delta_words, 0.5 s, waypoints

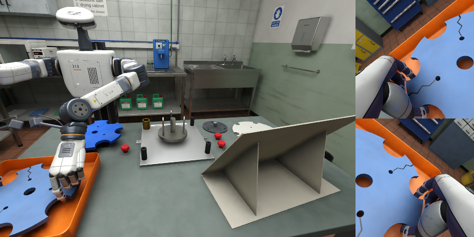R -513 393 298, 3 100 0, 17 0 -99, 39, tips 15 10 124, 15 82 126, 6 45 62, -10 43 56, -22 42 51. L -308 392 333, -4 100 -1, -17 0 99, 38, tips 15 -11 125, 15 -83 126, 6 -45 62, -10 -43 56, -22 -42 51. Base. Camera 420, 1 44 90, 100 -3 0

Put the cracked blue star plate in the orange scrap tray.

R down 22 tipaway 0 close 15t500518498i501482498m500499501r500499500l500500500 L down 22 tipaway 0 close 16t500482498i501516498m500501501r501501501l501500500 B500500500
